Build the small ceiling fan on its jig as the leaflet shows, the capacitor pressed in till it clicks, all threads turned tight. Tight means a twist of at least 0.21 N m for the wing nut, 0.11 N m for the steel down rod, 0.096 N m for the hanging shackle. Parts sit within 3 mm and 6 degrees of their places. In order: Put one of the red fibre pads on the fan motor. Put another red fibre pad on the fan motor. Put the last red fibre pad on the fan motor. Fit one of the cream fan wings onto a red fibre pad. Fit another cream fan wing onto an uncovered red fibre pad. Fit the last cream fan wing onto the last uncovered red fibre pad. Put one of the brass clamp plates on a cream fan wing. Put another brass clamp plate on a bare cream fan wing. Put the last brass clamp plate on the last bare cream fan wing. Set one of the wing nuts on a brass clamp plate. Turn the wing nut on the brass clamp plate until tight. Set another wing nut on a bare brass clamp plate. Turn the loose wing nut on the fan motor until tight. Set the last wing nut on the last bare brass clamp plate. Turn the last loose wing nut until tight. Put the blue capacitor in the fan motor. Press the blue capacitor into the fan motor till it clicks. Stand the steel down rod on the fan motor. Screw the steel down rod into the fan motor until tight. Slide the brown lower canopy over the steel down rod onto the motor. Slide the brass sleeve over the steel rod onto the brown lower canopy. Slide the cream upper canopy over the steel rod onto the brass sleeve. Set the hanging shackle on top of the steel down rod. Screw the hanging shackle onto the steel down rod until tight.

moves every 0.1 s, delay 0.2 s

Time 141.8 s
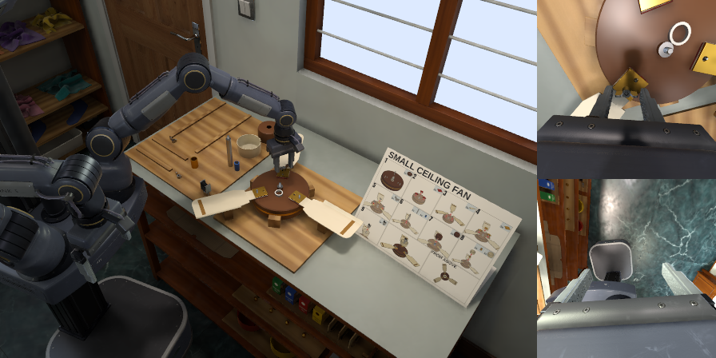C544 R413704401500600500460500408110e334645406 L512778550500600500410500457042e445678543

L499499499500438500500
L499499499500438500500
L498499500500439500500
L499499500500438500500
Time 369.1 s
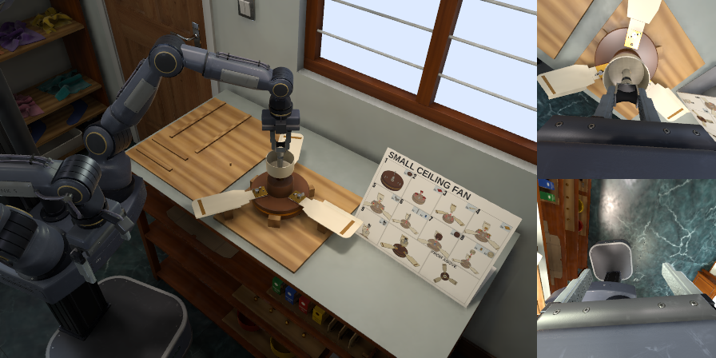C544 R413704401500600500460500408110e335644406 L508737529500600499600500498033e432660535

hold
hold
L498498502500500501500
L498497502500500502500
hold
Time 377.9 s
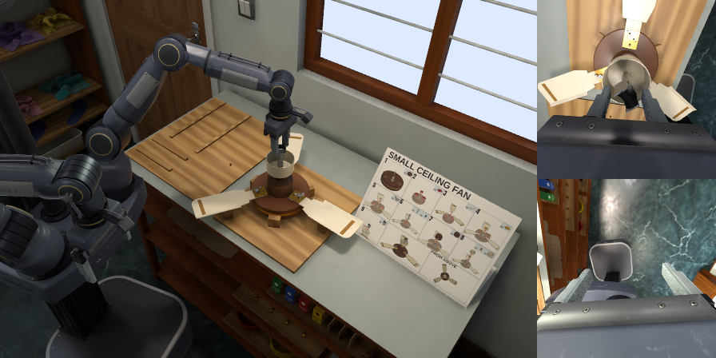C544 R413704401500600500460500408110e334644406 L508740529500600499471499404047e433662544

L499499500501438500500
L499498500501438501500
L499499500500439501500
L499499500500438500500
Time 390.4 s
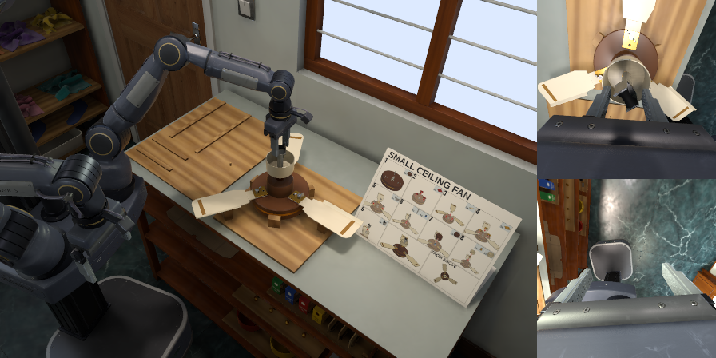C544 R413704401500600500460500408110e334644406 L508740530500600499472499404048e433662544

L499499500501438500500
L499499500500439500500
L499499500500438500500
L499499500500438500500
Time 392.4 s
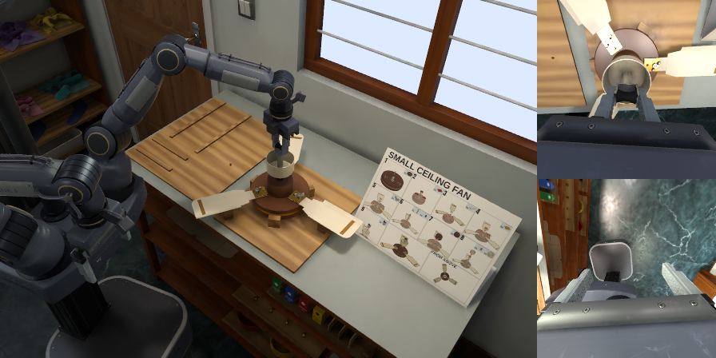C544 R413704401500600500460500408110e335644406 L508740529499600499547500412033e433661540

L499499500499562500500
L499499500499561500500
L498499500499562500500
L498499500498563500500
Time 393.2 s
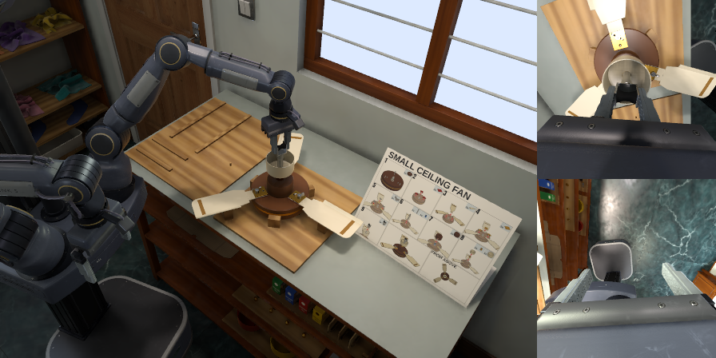C544 R413704401500600500460500408110e334644406 L508740529500600500404500471033e434664548

L499499500499504500500
hold
hold
hold
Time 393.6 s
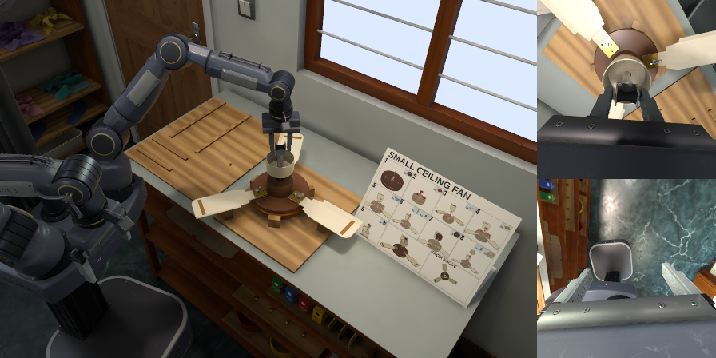C544 R413704401500600500460500408110e334644406 L508740530500600499400500496048e434665549

hold
hold
L498499500500475500500
L498499500500450501500
L499499499500438501500
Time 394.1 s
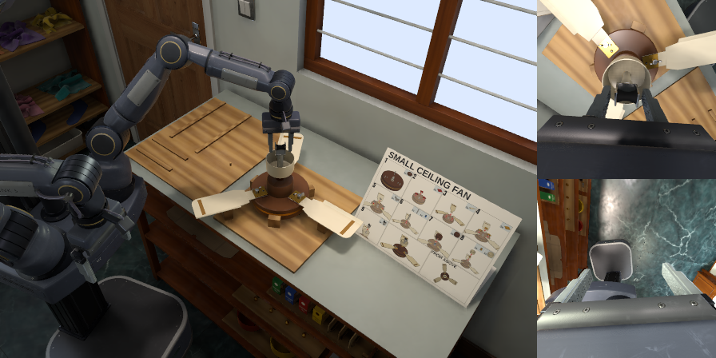C544 R413704401500600500460500408110e334644406 L508740530500600499404500473048e433664549

L499499499500438500500
L499499500501438500500
L498499501501437500500e500498493
L499499500500438500500
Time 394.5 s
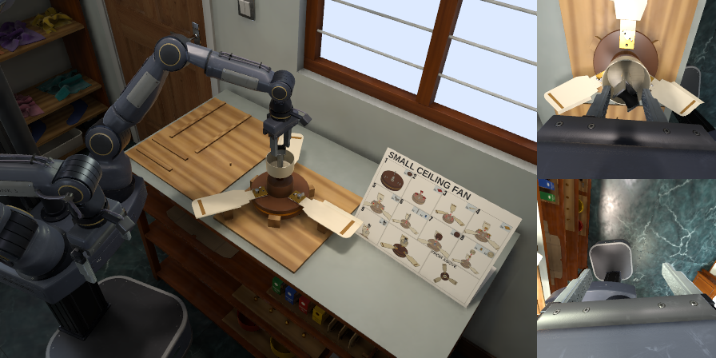C544 R413704401500600500460500408110e335644406 L508740529500600499451499413048e433662544

L499499500500437500500
L499499500500437500500
L499500500500437501500
L498499500500438501500
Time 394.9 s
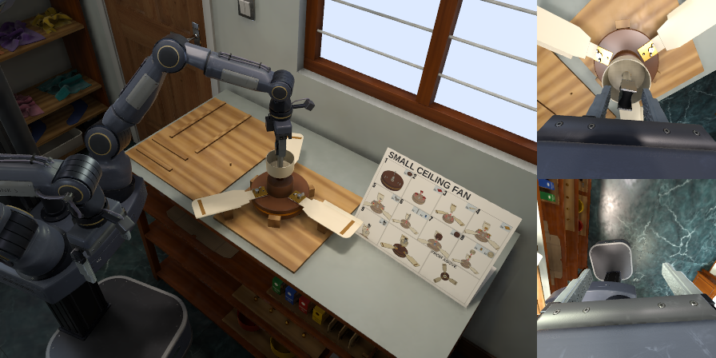C544 R413704401500600500460500408110e334644406 L508740529500600499547499412048e433661541

L499499500500437500500
L499499500501437500500
L499499500500442500460
L499499500500464500460
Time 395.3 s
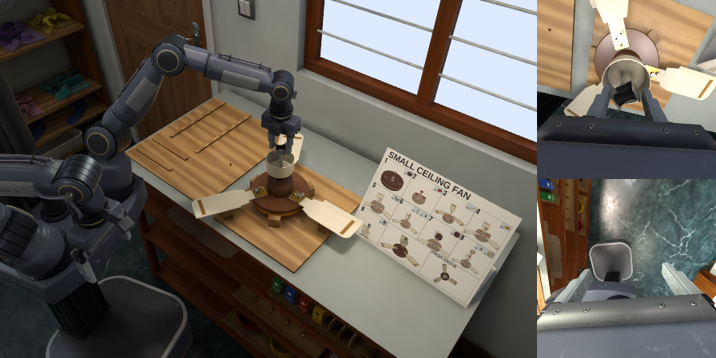C544 R413704401500600500460500408110e334644406 L508740529499600499596500472048e433660536

L498499500500484500460
L498499500500497500460
hold
L499499500500501500500
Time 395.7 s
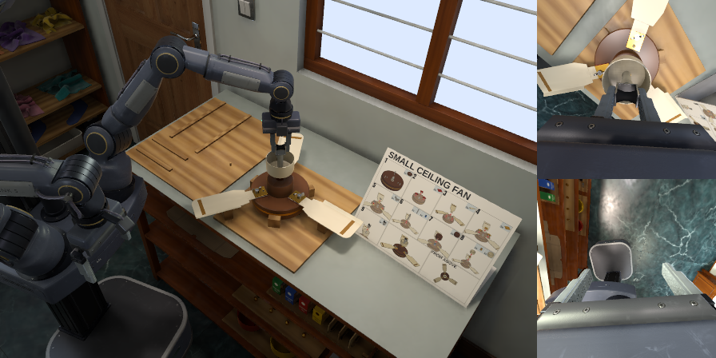C544 R413704401500600500460500408110e334644406 L508740529500600499600500505033e432660534

L499499500500505500500
L499499500500525500500
L499499500500547500500
L499499500500560499500
L499499500499562499500
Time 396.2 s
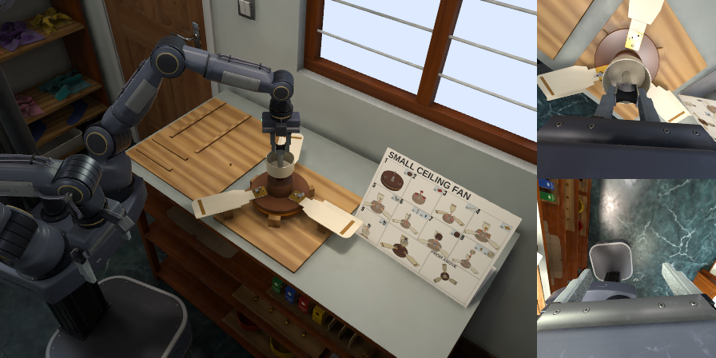C544 R413704401500600500460500408110e334644406 L508740529499600499598500481033e433660536

L499499500499562500500
L499499500499562499500
L499499500499563499500
L499499500499563500500
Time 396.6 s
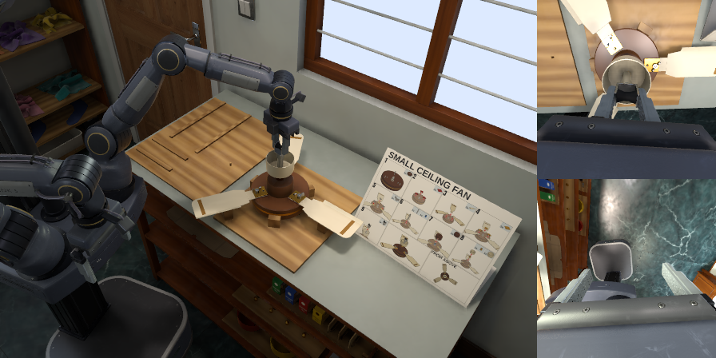C544 R413704401500600500460500408110e334644406 L508740529499600500548500412033e433661540

L499499500499561500500
L498499500499562500500
L498499500499561500500
L499499500499563500500
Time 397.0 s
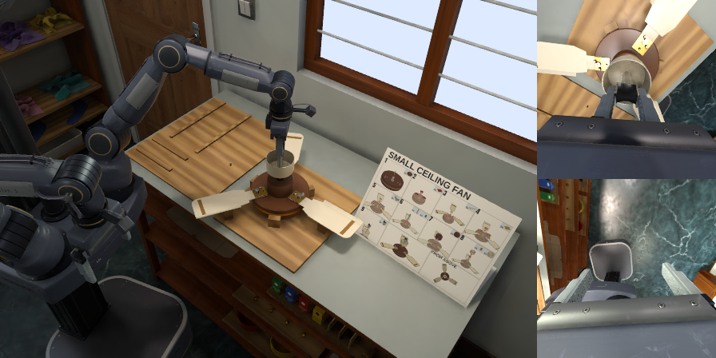C544 R413704401500600500460500408110e334644406 L508740529500600500462500408033e433663544

L499499500499562500500e503507513
L498499500499558500515
L498499500499537500500
L499499500499517501500
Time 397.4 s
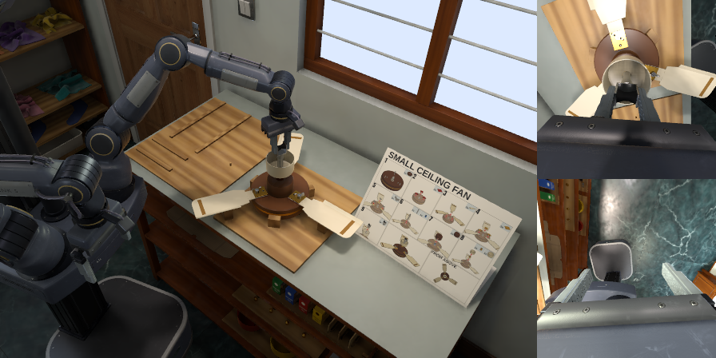C544 R413704401500600500460500408110e334644406 L508740529500600500402500481033e433664549

hold
L499499500499501500500
hold
hold
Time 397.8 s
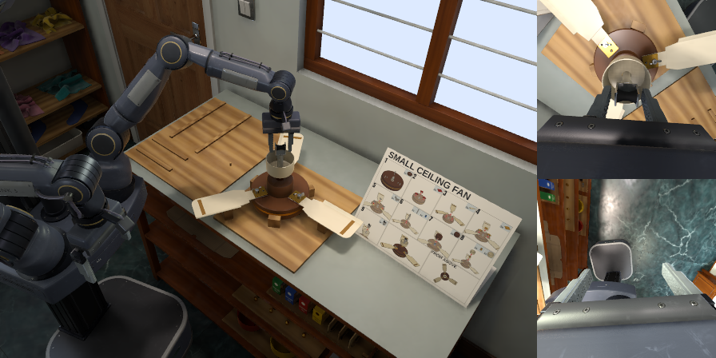C544 R413704401500600500460500408110e334644406 L508740529499600499400499496048e434665550

hold
hold
L498499499500478500500
L498499500500456500500
L499499500500445500500
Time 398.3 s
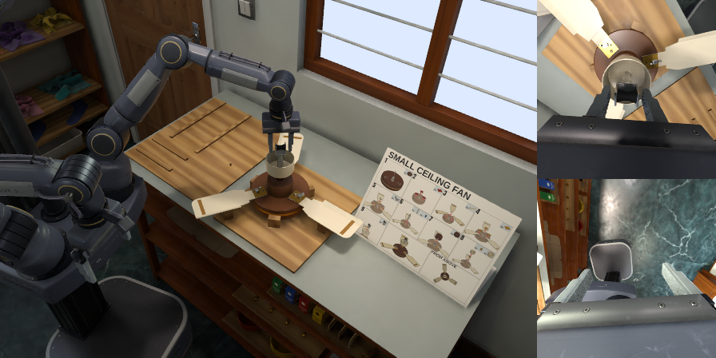C544 R413704401500600500460500408110e334644406 L508740530500600499400500494048e434665549

L499499500500445501500
L499499499500445501500
L499499500500445500500
L499499500501445500500
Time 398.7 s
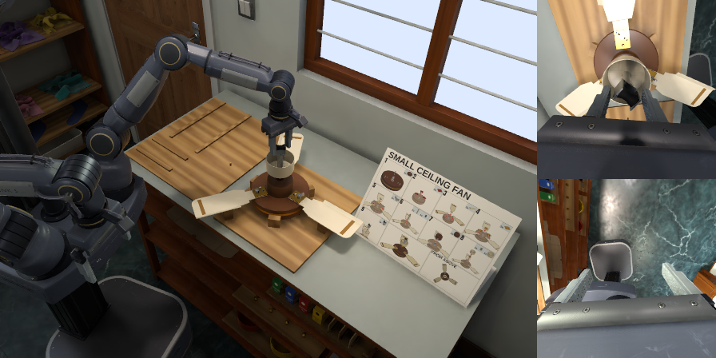C544 R413704401500600500460500408110e334644406 L508740529499600499440499420048e433663546

L498499500501446500500
L498499499500445501500
L499499500500445500500
L499499500500445500500
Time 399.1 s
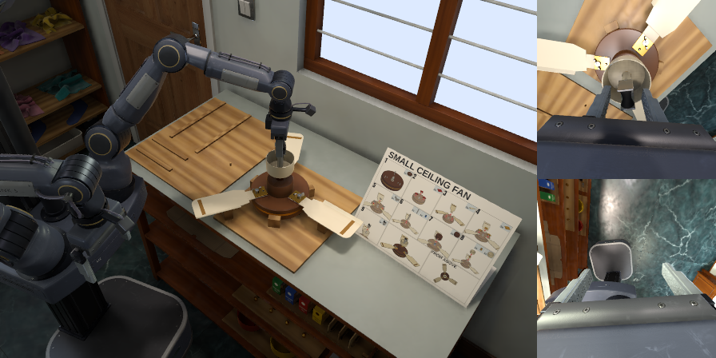C544 R413704401500600500460500408110e334644406 L508740529500600500505500400048e433662542

L499499500500445500500
L499499500500445500500
L499499500500445500500
L498499500500446500500e501499493
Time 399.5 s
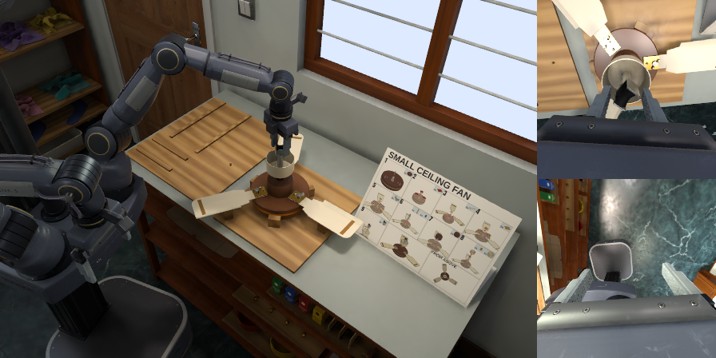C544 R413704401500600500460500408110e334644406 L508740529500600499575500434048e433661537

L499499501500449501460
L499499500500468500460
L499500500500487500460
hold
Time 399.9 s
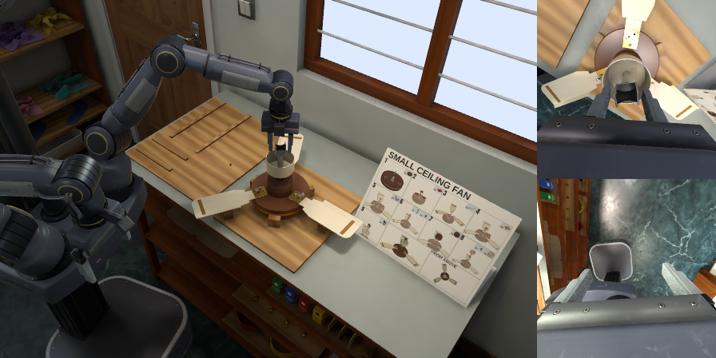C544 R413704401500600500460500408110e334644406 L508740529499600499600501501048e432660535

L499499501500500500464
hold
L499499500500504500500
L499499500500523500500
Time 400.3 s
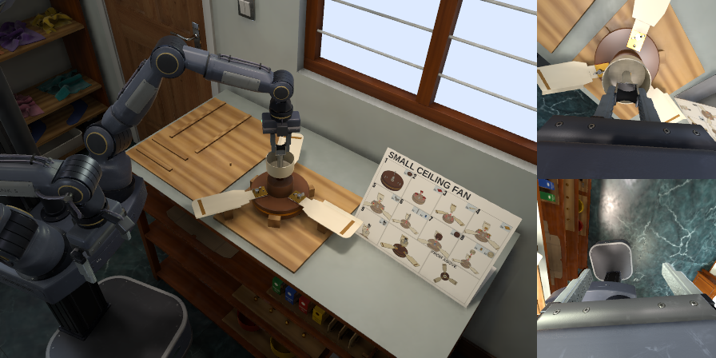C544 R413704401500600500460500408110e334644406 L508740529500600499600501507033e432660535

L499499500500543499500
L499499501500554499500
L499499500500556499500
L499499500500557499500
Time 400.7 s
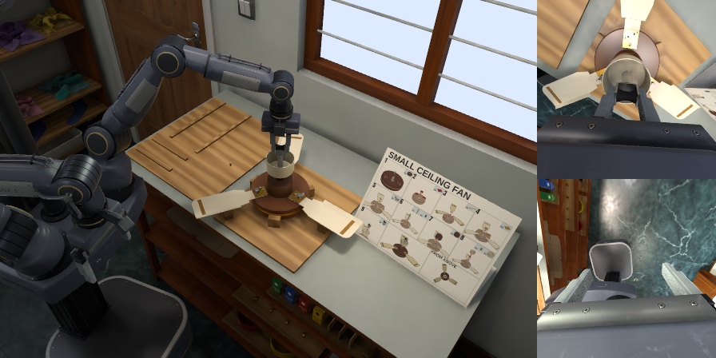C544 R413704401500600500460500408110e334644406 L508740529499600499591500458033e433661537

L499499500499556499500
L499499500499555499500
L499499500499557499500
L499499500499556499500
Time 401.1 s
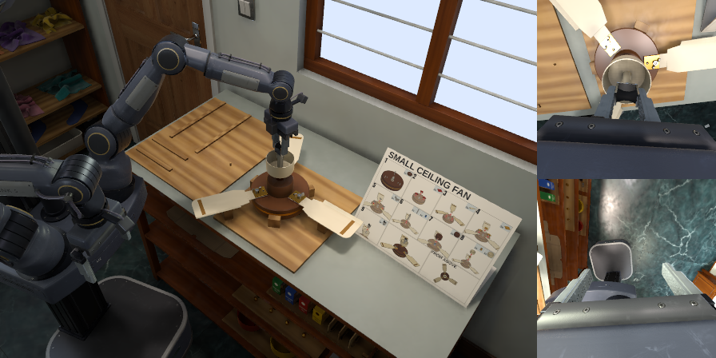C544 R413704401500600500460500408110e334644406 L508740529499600500532500405033e433661541

L499499500499556499500
L499499500499556500500
L499499499499555500500
L499499499498556500500
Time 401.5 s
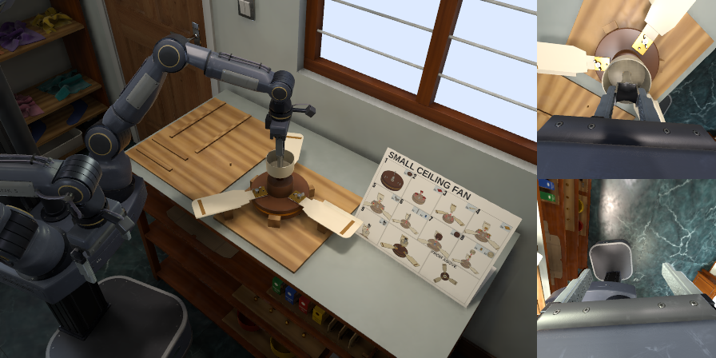C544 R413704401500600500460500408110e334644406 L508740530499600500453500412033e433663544

L499499499498555500500
L499499499498547500500
L499499499499537500500
L499499499499526500500
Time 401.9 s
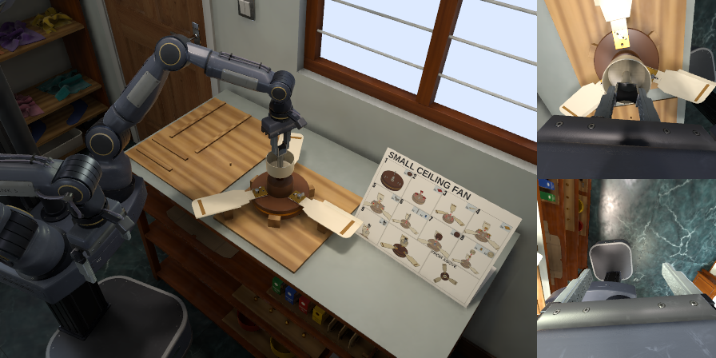C544 R413704401500600500460500408110e334644406 L508740530500600500405500468033e433664548

L499499499499519500500
L498499499499510500500
hold
hold
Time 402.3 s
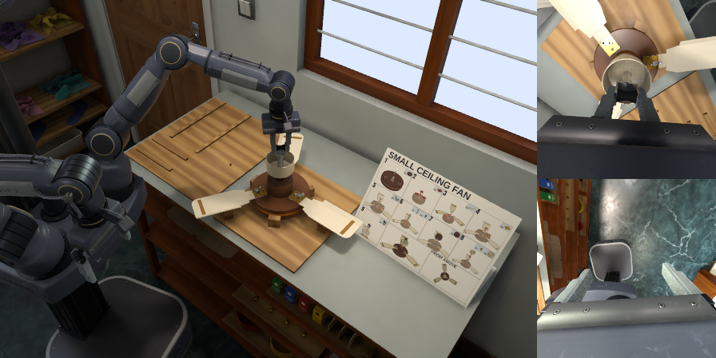C544 R413704401500600500460500408110e335644406 L508740530500600500400500495033e434664549

L499499499499500501519
hold
hold
L498499500499500500500
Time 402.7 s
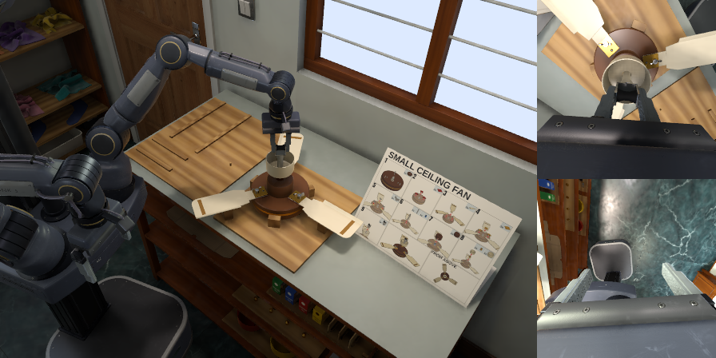C544 R413704401500600500460500408110e335644406 L508740529500600500400500495034e434665549

L499498501
L499492501e500501504
L499485500
L498474501
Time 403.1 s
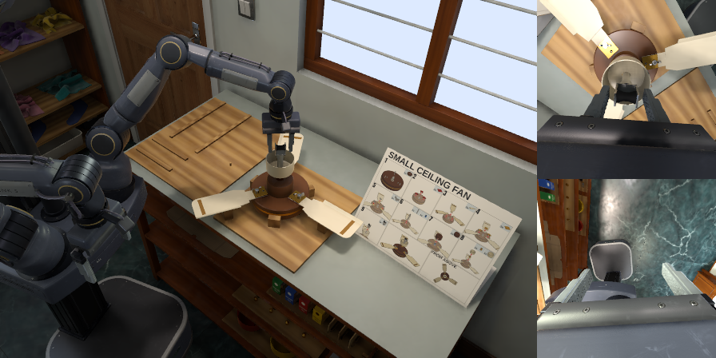C544 R413704401500600500460500408110e334644406 L508739529500600499400500496052e434665549

L495466500500500500540
L482465500500500500540
L465469500500501500540
L451481500500500500540
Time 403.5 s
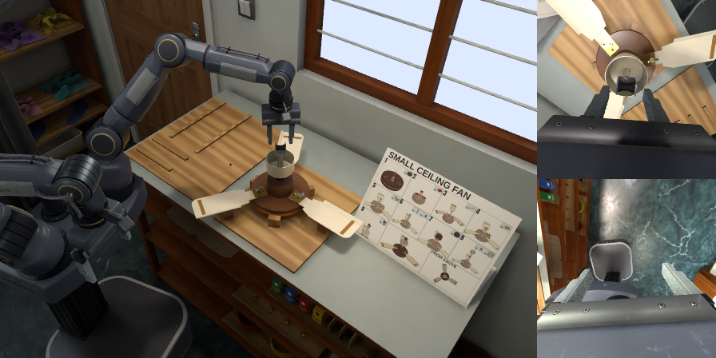C544 R413704401500600500460500408110e334644406 L507729529500600499400500495052e430661550

L445493500500500500538
L448499500
L455499499
L463499500
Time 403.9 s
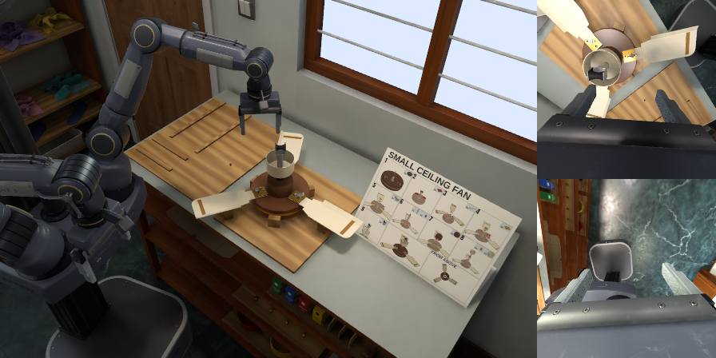C544 R413704401500600500460500408110e335644406 L485722529500600499400500496110e411650553

L470499500
L479500500
L486499500
L493499500
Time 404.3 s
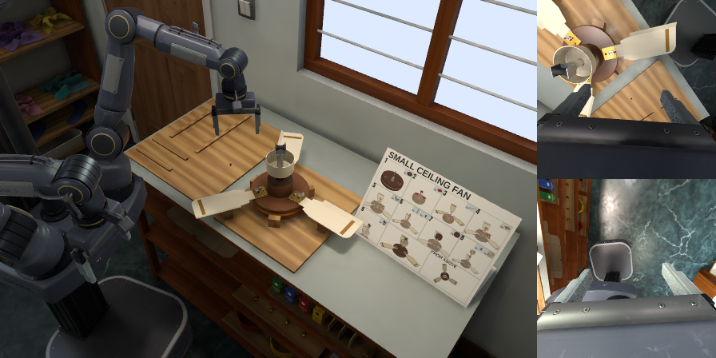C544 R413704401500600500460500408110e335644406 L472722529500600499400500496110e400646554

L497499500
hold
hold
hold
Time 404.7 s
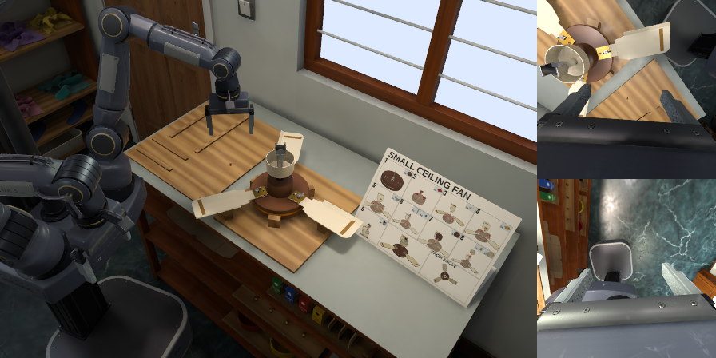C544 R413704401500600500460500408110e335644406 L471722529500600499400500496110e398646554

hold
hold
hold
hold
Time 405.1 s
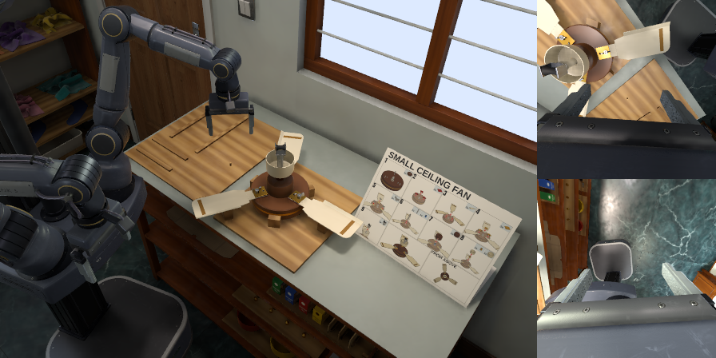C544 R413704401500600500460500408110e335644406 L471722529500600499400500496110e398646554

hold
hold
hold
hold
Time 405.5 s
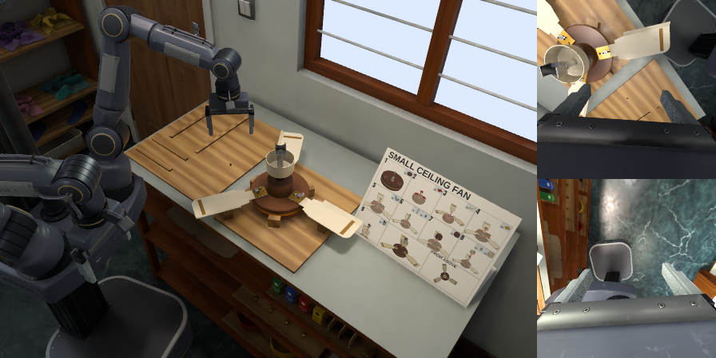C544 R413704401500600500460500408110e335644406 L471722529500600499400500496110e398646554

done
